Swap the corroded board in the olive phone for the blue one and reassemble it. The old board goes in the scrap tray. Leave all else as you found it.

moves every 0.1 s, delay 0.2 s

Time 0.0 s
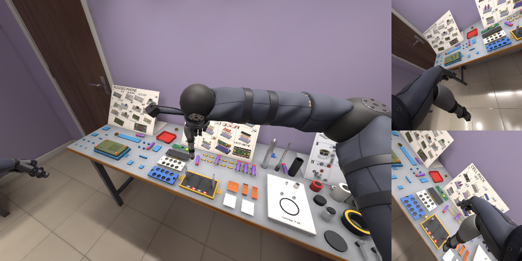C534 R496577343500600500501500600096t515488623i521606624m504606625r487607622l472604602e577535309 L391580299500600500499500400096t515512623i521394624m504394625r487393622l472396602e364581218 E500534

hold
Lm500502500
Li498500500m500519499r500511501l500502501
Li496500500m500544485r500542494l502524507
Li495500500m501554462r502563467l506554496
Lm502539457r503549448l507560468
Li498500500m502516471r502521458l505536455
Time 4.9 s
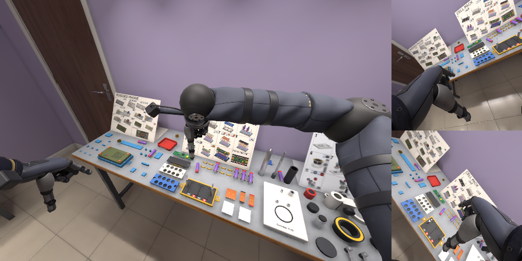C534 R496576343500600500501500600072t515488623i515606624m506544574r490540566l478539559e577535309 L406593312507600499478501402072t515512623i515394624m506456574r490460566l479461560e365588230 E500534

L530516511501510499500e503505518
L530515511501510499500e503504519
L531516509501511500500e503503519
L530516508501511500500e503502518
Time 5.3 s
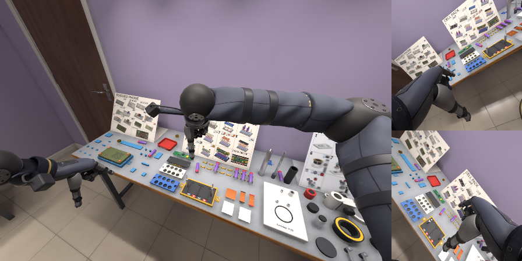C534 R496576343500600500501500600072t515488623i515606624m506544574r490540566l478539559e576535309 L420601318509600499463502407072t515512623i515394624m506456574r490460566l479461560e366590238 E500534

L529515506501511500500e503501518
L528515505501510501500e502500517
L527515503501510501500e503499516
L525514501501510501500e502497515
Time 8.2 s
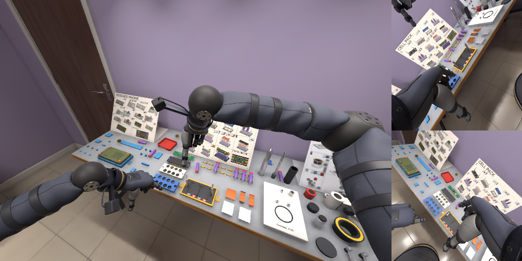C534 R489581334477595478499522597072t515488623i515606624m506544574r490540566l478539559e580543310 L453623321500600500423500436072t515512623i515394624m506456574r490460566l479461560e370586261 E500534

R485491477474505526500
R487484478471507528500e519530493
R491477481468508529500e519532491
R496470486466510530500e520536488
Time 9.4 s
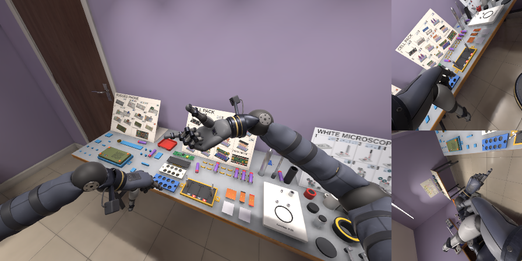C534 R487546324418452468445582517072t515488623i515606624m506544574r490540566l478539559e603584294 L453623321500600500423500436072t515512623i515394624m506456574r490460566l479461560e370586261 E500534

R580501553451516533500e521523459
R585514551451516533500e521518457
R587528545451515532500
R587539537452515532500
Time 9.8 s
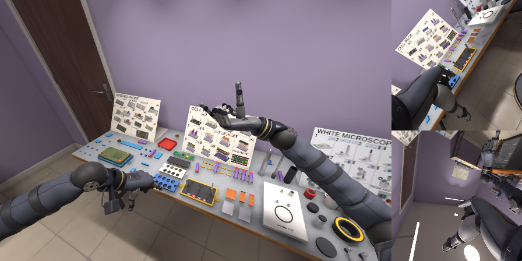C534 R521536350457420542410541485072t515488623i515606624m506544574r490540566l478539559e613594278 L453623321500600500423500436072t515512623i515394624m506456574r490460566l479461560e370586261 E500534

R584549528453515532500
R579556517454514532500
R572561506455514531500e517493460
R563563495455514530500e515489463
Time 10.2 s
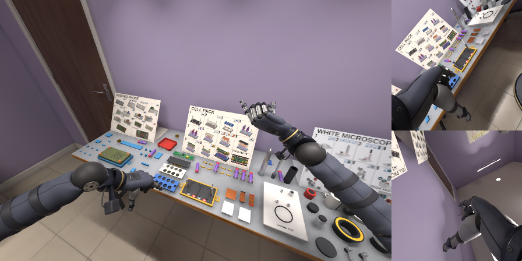C534 R560553369502460592401487496072t515488623i515606624m506544574r490540566l478539559e622598260 L453623321500600500423500436072t515512623i515394624m506456574r490460566l479461560e370586261 E500534

R552562485456513528500e514485467
R544558477459513526500e513480470
R539549473463513521500e512476475
R538535473468512514500e512471480
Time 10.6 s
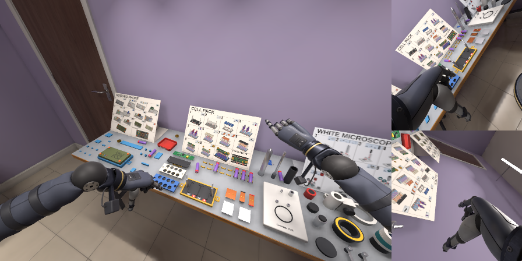C534 R588582367523530593418455535072t515488623i515606624m506544574r490540566l478539559e629592244 L453623321500600500423500436072t515512623i515394624m506456574r490460566l479461560e370586261 E500534

R536521475474509507500e511467486
R533508480479506502500
R526500484483503499500e508465496
R517495488485501498500e506467501
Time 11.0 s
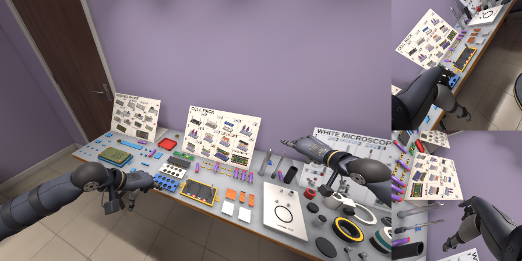C534 R604600355524573564436463567072t515488623i515606624m506544574r490540566l478539559e634580234 L453623321500600500423500436072t515512623i515394624m506456574r490460566l479461560e370586261 E500534

R509493491487500498500e505468503
R503490493489498499500e503470508
R496491495489497499500e502474509
R492490497491496499500
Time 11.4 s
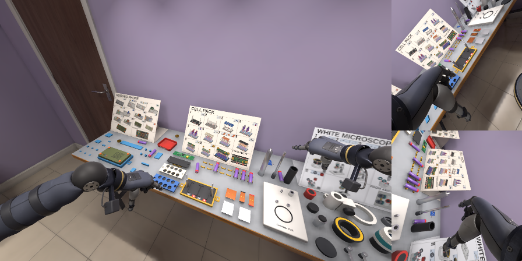C534 R612599349527585545437480575072t515488623i515606624m506544574r490540566l478539559e637566234 L453623321500600500423500436072t515512623i515394624m506456574r490460566l479461560e370586261 E500534

R489492498492495500500
R487492499493494500500e499482513
R485493499493494500500e499485514
R484494500494494500500e499490514
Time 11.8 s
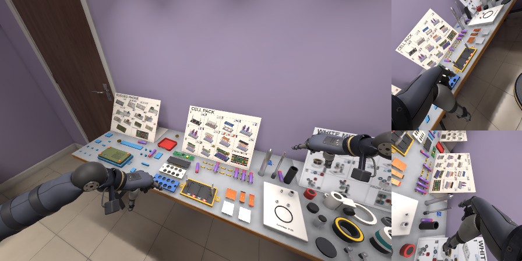C534 R609596347525590535433490573072t515488623i515606624m506544574r490540566l478539559e637557238 L453623321500600500423500436072t515512623i515394624m506456574r490460566l479461560e370586261 E500534

R484495500495494501500e498492514
R485496499495494501500e498494512
R486496499496495501500e498495510
R487497500497495501500e498496510
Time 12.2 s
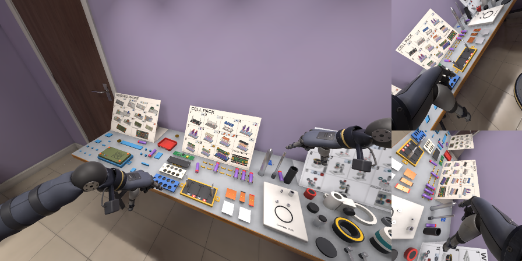C534 R603593346522593528426497567072t515488623i515606624m506544574r490540566l478539559e636552243 L453623321500600500423500436072t515512623i515394624m506456574r490460566l479461560e370586261 E500534

R489497500497496501500e498496509
R491498499498497501500e499498505
R494499499499498500500e499499504
R496499499499499500500e499499504
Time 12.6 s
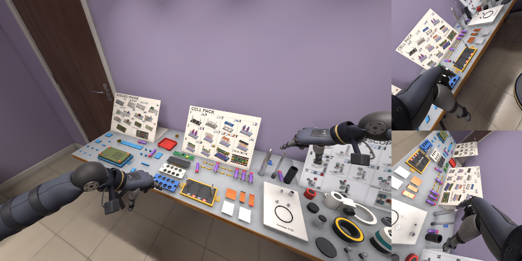C534 R597592346519595525422500562072t515488623i515606624m506544574r490540566l478539559e636550247 L453623321500600500423500436072t515512623i515394624m506456574r490460566l479461560e370586261 E500534

R498500500
hold
hold
hold
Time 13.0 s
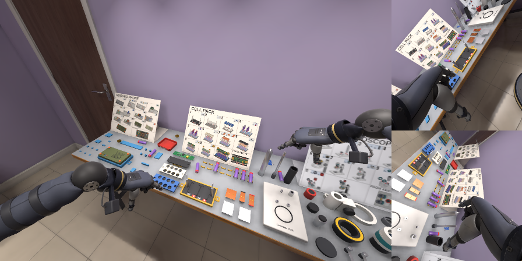C534 R595591346518595524420500560072t515488623i515606624m506544574r490540566l478539559e635549249 L453623321500600500423500436072t515512623i515394624m506456574r490460566l479461560e370586261 E500534

B502500501
B512500504
B528500508
B542500512
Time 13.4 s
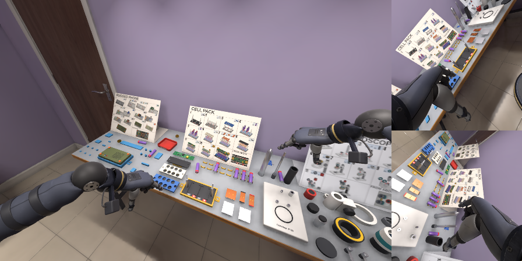C534 R595592346518595524420500561072t515488623i515606624m506544574r490540566l478539559e635549249 L453623321500600500423500436072t515512623i515394624m506456574r490460566l479461560e370586261 E500534

B547501514
B544501514
B532500510
B515500503
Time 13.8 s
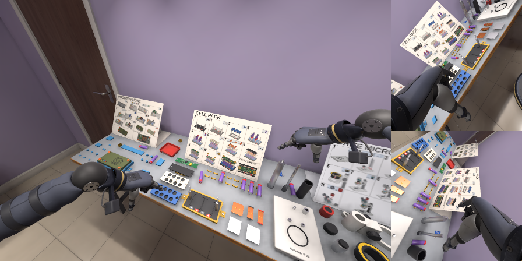C534 R595592346518596523420500561072t515488623i515606624m506544574r490540566l478539559e635549244 L453623321500600500423500436072t515512623i515394624m506456574r490460566l479461560e370586258 E500534

hold
hold
hold
hold
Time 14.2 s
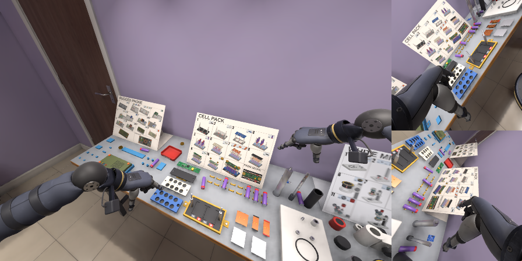C534 R595592346518595523420500561072t515488623i515606624m506544574r490540566l478539559e635549249 L453623321500600500423500436072t515512623i515394624m506456574r490460566l479461560e370586261 E500534

hold
hold
hold
R500499499
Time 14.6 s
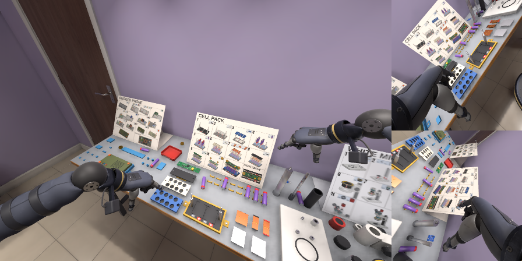C534 R595592346518595523420500561072t515488623i515606624m506544574r490540566l478539559e635549248 L453623321500600500423500436072t515512623i515394624m506456574r490460566l479461560e370586261 E500534

hold
hold
R512504510t500507502i500493502 Lt500493502i500507502
R525508519t500512502i500489502e497491509 Lt500488502i500511502
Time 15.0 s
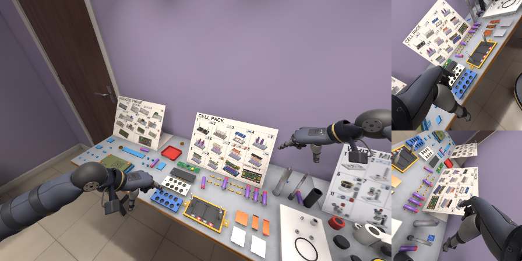C534 R595591346518595524420500561072t515488623i515606624m506544574r490540566l478539559e635549248 L453623321500600500423500436072t515512623i515394624m506456574r490460566l479461560e370586261 E500534

R531511523t500511501i500488501e495486514 Lt500489501i500512501
R530510523t500510499i500489495e494485515 Lt500490499i500511495
R524508519500499500500t500508494i500490490e494487514 Lt500492494i500510490
R518505514t500510488i501488483e495491511 Lt500490488i501512483
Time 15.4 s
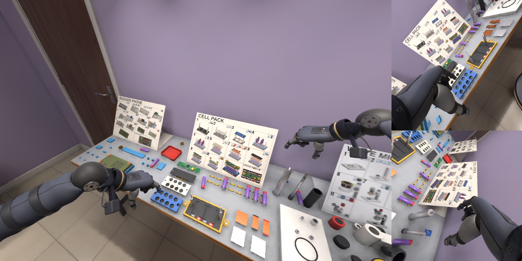C534 R605595353518596523420500561053t515500625i515592626m506544574r490540566l478539559e634546252 L453623321500600500423500436053t515500625i515408626m506456574r490460566l479461560e370586261 E500534

R510503508t501511484i501489487e497496507 Lt501489484i501511487
Rt501510487i501491493e499499502 Lt501490487i501510493
Rt500505493i500497498 Lt501488493i501510498
Rt500503498i500498500 Lt500490498i501512500
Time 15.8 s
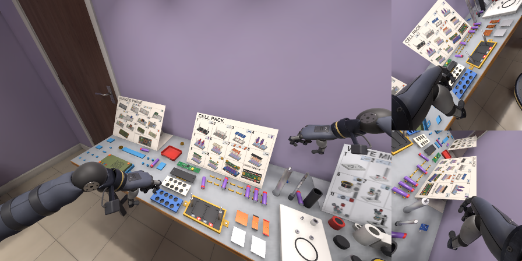C534 R612597359518596523420500560031t516514611i516576608m506544574r490540566l478539559e632542257 L453623321500600500423500436031t516486611i516424608m506456574r490460566l479461560e370586261 E500534

Rt500503499i500498499 Lt501489499i501505500
Rt501511498i502490497m500500498r500500498l501500498 Lt501493500i501505500
Rt500502499i500497499m501500500r500500499l501500500 Lt500495500
Rt500509498i501492498m500500498r500500498l500500499 Lt499502499i500504498r500500499
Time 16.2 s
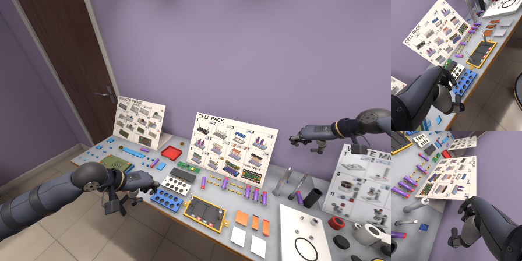C534 R611597359518596524420500560025t516519606i517573607m506544574r490540566l478539559e632542257 L453623321500600500423500436014t517474607i518435608m506457574r490460566l479461560e370586261 E500534

Rt500497501i499505502m500500501r500500501l500500501 Lt501491495i503515493m500500497r500500497l500500498
Lt501498500i500501500m501500500r500500499l500501500
R501500499 Lt502489496i501508496m500500499r500500499l500500499
R502499499500501500500 Lt500503502i498492503m500500502r500500501l500500501
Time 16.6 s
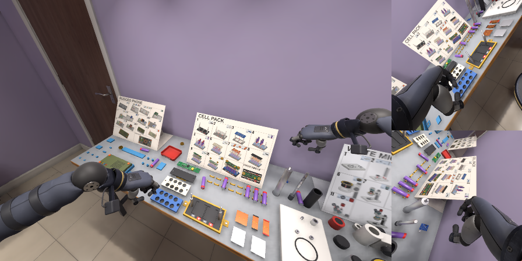C534 R611597359518596524420500560016t517525606i517568607m506544573r490540565l479539559e632542257 L453623321500600500423500436001t518467604i520445604m506456573r490460565l479461559e370586261 E500534

R504498498 Lr500500501
R506497497500501499500 Lm500500501
R509497496500502499500e501497494 Li499498501
R510496496500502499500e501496493
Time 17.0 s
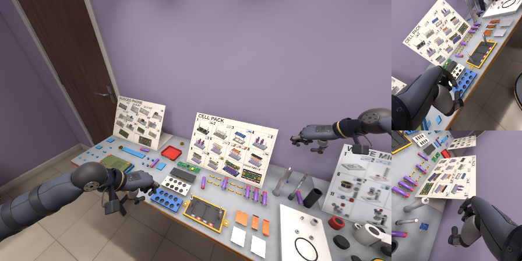C534 R613597358518596523420500561021t517521606i517572608m506544574r490540566l479539559e632542257 L453623321500600500423500436005t518467606i519439607m506457575r490460566l479461559e370586261 E500534

R512495495501502499500e501495493
R514495493500503499500e502498490
R515495492500504499500e502498490
R516495491500504499500e502498489
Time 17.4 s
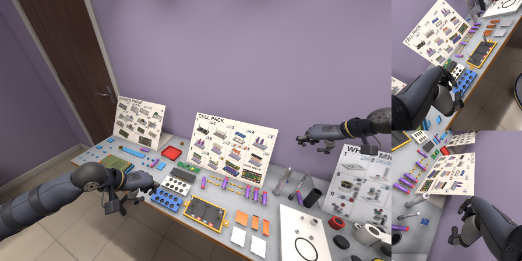C534 R617595356520595524422501563021t517521606i517572608m506544574r490540566l479539559e633541254 L453623321500600500423500436007t518469606i518438607m506457574r490460566l479461560e370586261 E500534

R516495490500504499500e503501487
R517496489500504500500e503502487
R517497488500504500500e503502487
R517497488500504500500e503503487
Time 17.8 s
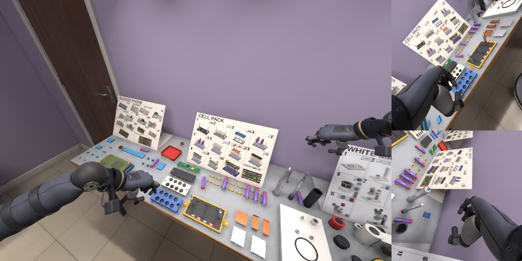C534 R624593352522595522426502568021t517521606i517572608m506544574r490540566l479539559e634541249 L453623321500600500423500436007t518469606i518438607m506457574r490460566l479461560e370586261 E500534

R515498488500504500500e503504488
R514500488500504501500e502503486
R513501488500504502500e502505487
R511503489500504502500e503510490
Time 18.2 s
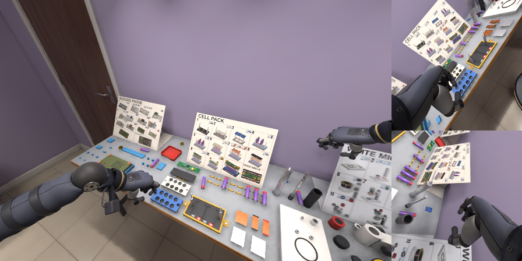C534 R631592347523595521431501572021t517521606i517572608m506544574r490540566l479539559e635543243 L453623321500600500423500436007t518469606i518438607m506457574r490460566l479461560e370586261 E500534

R509504490499503502500e502509490
R506505491499503502500e502510492
R504506492499502503500e502513493
R500507494500501503500e502513495
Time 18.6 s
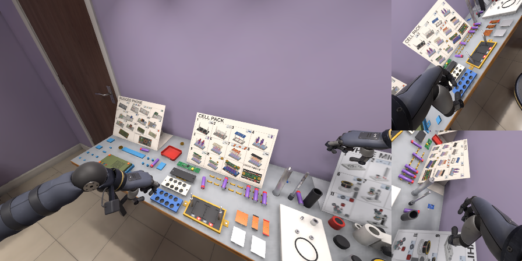C534 R636593342521596520434499575021t517521606i517572608m506544574r490540566l479539559e636546238 L453623321500600500423500436007t518469606i518438607m506457574r490460566l479461560e370586261 E500534

R498508496500501503500e501511495
R495507498499500503500e501512499
R493507500499500504500e501513502
R490506502500499503500e501512503
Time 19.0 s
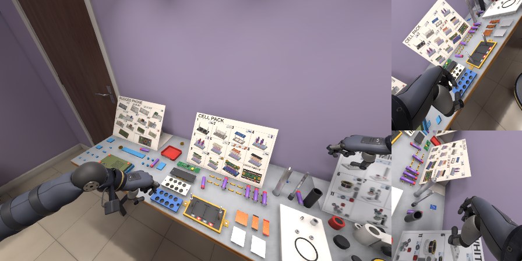C534 R636596340518597519436496577021t517521606i517572608m506544574r490540566l479539559e637551236 L453623321500600500423500436007t518469606i518438607m506457574r490460566l479461560e370586261 E500534

R488506503500498503500e500512506
R486504505499497502500e500512507 Le500498501
R485503507499497502500e500511509
R482501509500496501500e500510511
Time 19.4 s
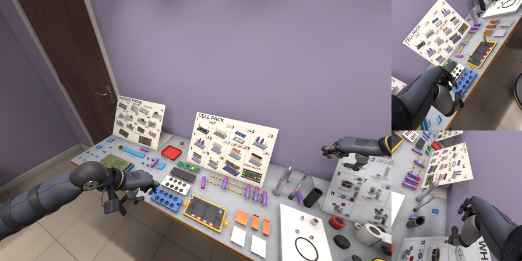C534 R631599341512598519435493575021t517521606i517572608m506544574r490540566l479539559e637556237 L453622321500600500423500436007t518469606i518438607m506457574r490460566l479461560e370586261 E500534

R481500509500496501500e499506511 Le500499501
R483498509500496500500e500504511
R483495509500496500500e499504512
R483496509500496499500e499502513
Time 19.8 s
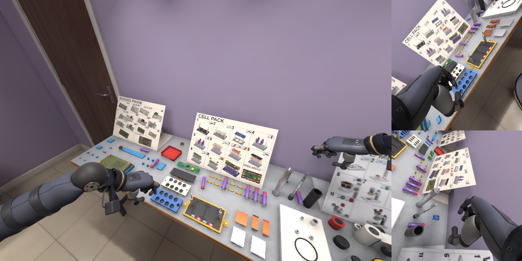C534 R624600344509598519431493572021t517521606i517572608m506544574r490540566l479539559e637560241 L453623321500600500423500436007t518469606i518438607m506457574r490460566l479461560e370586261 E500534

R484495509500496498500e499499513
R485494508500496498500e499498512
R486493507500496498500e499497511
R488492507500496498500e499496510
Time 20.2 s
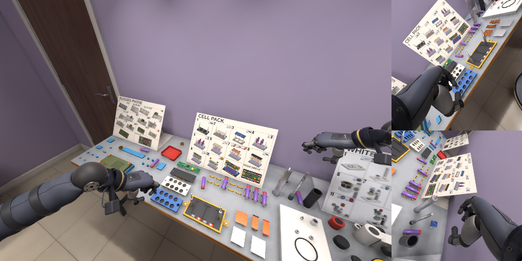C534 R618598348510598519427494568021t517521606i517572608m506544574r490540566l479539559e636561246 L453623321500600500423500436007t518469606i518438607m506457574r490460566l479461560e369586261 E500534

R489491507500497497500e499495510
R490492506500497497500e499495509
R491493505500497497500e499495507
R493493504501498498500e499494506
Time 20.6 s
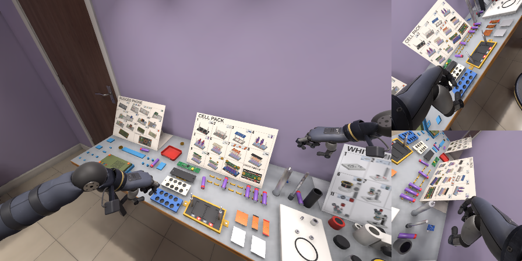C534 R612594351513597520423497564021t517521606i517572608m506544574r490540566l479539559e635559251 L453623321500600500423500436007t518469606i518438607m506457574r490460566l479461560e369586261 E500534

R494493503501498498500e499494505 Le501502500
R495494503500498498500e498496505
R496494502500499498500e498497505
R497495502500499498500e498494503
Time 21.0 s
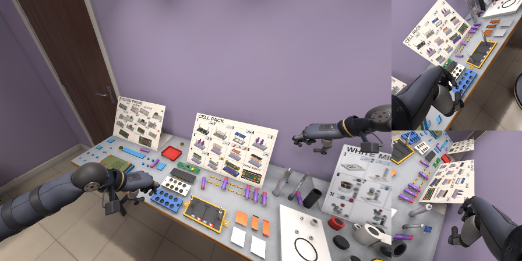C534 R609592353516597521421500561021t517521606i517572608m506544574r490540566l479539559e635557254 L453623321500600500423500436007t518469606i518438607m506457574r490460566l479461560e370586261 E500534

R498496501e500497502
R498497501500500499500e499498501
hold
hold
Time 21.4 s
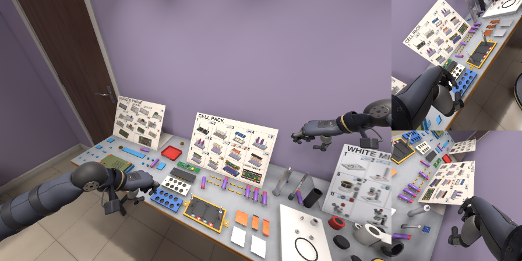C534 R608590354517596521420501560021t517521606i517572608m506544574r490540566l479539559e634555255 L453623321500600500423500436007t518469606i518438607m506457574r490460566l479461560e370586261 E500534

hold
R505515508499499501500t499495500i499505500
R511530517497497502500
R514542522495496503500
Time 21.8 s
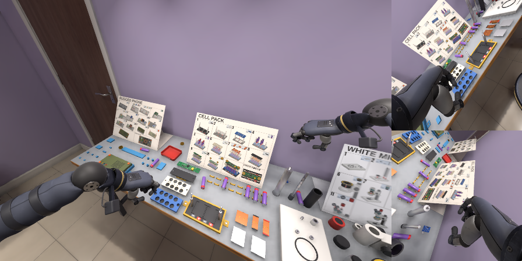C534 R608590354518596521420502560022t517521606i517572608m506544574r490540566l479539559e634555256 L453623321500600500423500436007t518469606i518438607m506457574r490460566l479461560e370586261 E500534

R514546523495496504500i500501500
R512549520495496504500
R509550515495496503500
R506552510496496502500e486518524
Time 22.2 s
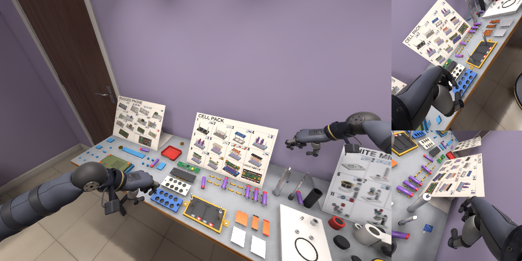C534 R613608363512598515417502555028t516517607i516577608m506544574r490540566l479539559e631559265 L453623321500600500423500436007t518469606i518438607m506457574r490460566l479461560e370586261 E500534

R503553505497497502500e488518518
R501552502e490519512
R501549500e491520508
R500540500
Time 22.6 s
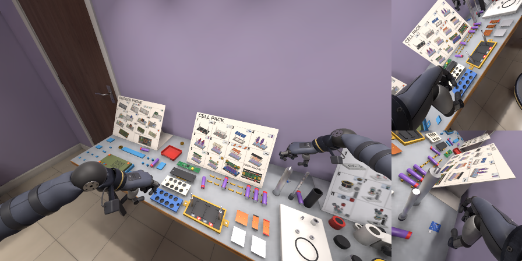C534 R615627366508599510414502551028t516517607i516577608m506544574r490540566l479539559e625566276 L453622321500600500423500436007t518469606i518438607m506457574r490460566l479461560e370586261 E500534

R500532499
R500523500
R500517500
R500509500
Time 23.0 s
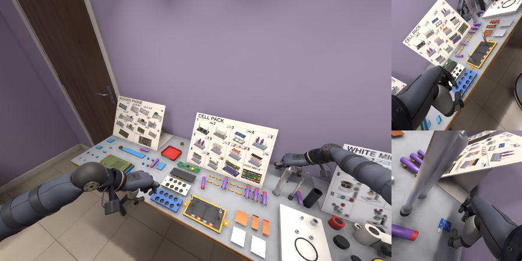C534 R615647366507599509414502551028t516517607i516577608m506544574r490540566l479539559e621574279 L453623321500600500423500436007t518469606i518438607m506457574r490460566l479461560e370586261 E500534

hold
hold
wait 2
R500505500501502499500
R500511500502503499500
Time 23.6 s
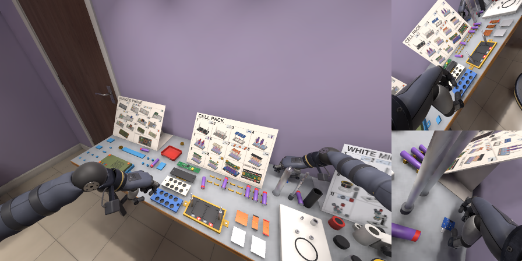C534 R615650367508599509414502551028t516517607i516577608m506544574r490540566l479539559e620577280 L453623321500600500423500436007t518469606i518438607m506457574r490460566l479461560e370586261 E500534

R501513499501502499500
R501511500
R500509500
R500507500
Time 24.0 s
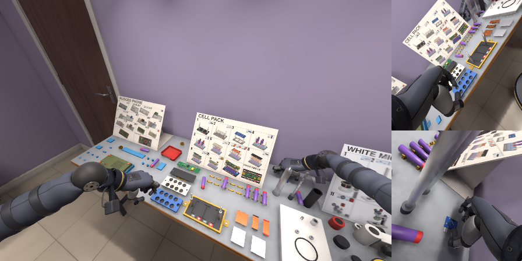C534 R616654367509599511415502553028t516517607i516577608m506544574r490540566l479539559e620578279 L453623321500600500423500436007t518469606i518438607m506457574r490460566l479461560e370586261 E500534

R500505500
R500504500
hold
hold
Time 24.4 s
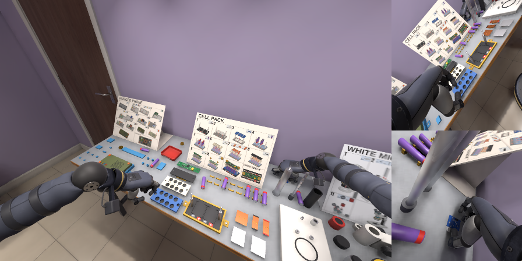C534 R616657367509599511415502553028t516517607i516577607m506544574r490540566l479539559e619580280 L453623321500600500423500436007t518469606i518438607m506457574r490460566l479461560e370586261 E500534

Ri500501501
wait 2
R501503499500500500500i500502501
R501503499501500501500
hold
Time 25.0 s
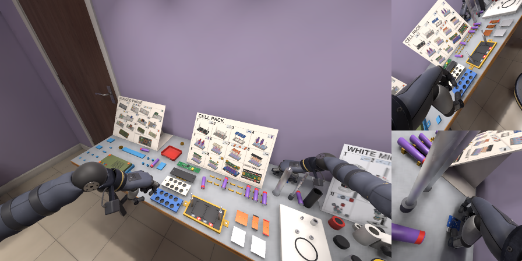C534 R616657367509599511415502553028t516517607i516576607m506544574r490540566l479539559e619580280 L453623321500600500423500436007t518469606i518438607m506457574r490460566l479461560e370586261 E500534

R500503500i499501502
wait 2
Rt500501500i500501501
Rt500503500i500498500m500500499
Rt501505499i501495499m500500497r500500497l500500498
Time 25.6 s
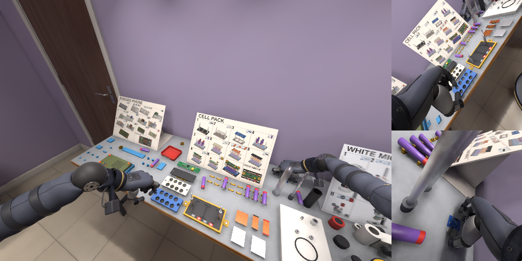C534 R616657367508599512415500553028t516517607i516576607m506544574r490540566l479539559e619581280 L454623321500600500423500436007t518469606i518438607m506457574r490460566l479461560e370586261 E500534

Rt501500500i500499501m500500501r500500501l500500501
R501503499t500499500r500500501l500500501
Rm500500502
Rt500499500i500502501
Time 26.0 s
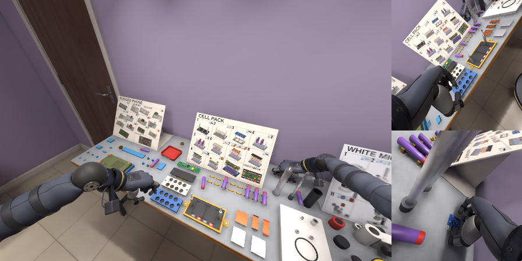C534 R616657367508599512415500553023t517520606i517574606m506544573r490540565l479539559e619581280 L453623321500600500423500436007t518469606i518438607m506457574r490460566l479461560e370586261 E500534

Ri500502502
hold
Ri499503502
R500504499
Rt500504500i500497501
Rt501511500i501489501
Rt501511500i501489501
Ri501489501
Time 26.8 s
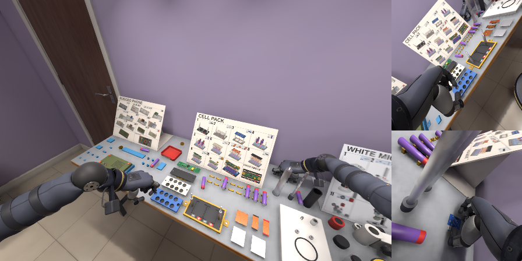C534 R616657367508599513415500553025t517519606i516574607m506544575r490540566l479539560e619581280 L453623321500600500423500436007t518469606i518438607m506457574r490460566l479461560e370586261 E500534

Ri500498501
Rt499496499i500499499m500500499l500500499
Rt500499498i501496498m500500497r500500497l500500498
Rt500500498l501500497
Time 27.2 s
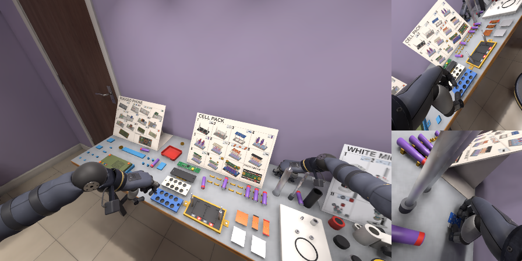C534 R616657367508599513415500553012t517527607i517566608m506544575r490540566l479539560e619581280 L454623321500600500423500436007t518469606i518438607m506457574r490460566l479461560e370586261 E500534

Rt500499500i500498500m500500497r500500497
Rt500502500i500496500m500500497r500500497l501501498
Rm500500497l500500498
Rt500503499m500500497r500501498l500501498
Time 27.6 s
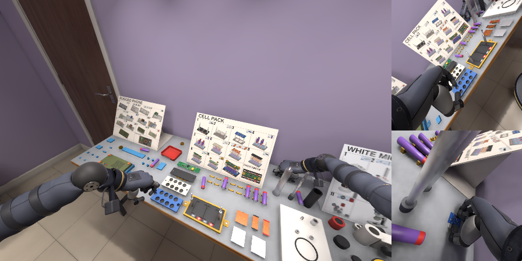C534 R616657367508599512415500553014t517525606i518565606m506544571r490540563l479539557e619581280 L454623321500600500423500436007t518469606i518438607m506457574r490460566l479461560e370586261 E500534

R501504499499499500500
Rr500501499l500501499
Ri501495499r499501499
R501503499
